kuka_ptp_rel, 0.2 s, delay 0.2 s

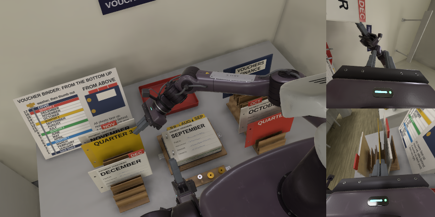R joints 67 6 -85 59 -42 21 -124, 523 201 207, -10 82 -56, 98 0 -18, 1. L joints -19 15 -54 84 82 52 -55, 350 120 216, 82 0 57, -57 0 82, 25. Torso joints 830. Base. Camera 6 198 1034, 56 -12 -82, -33 -94 -9

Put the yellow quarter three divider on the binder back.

R: PTP_REL {A1 1.45, A2 2.49, A3 1.14, A4 3.12, A5 -1.50, A6 0.00, A7 1.22}
R: GRIP(0.3)
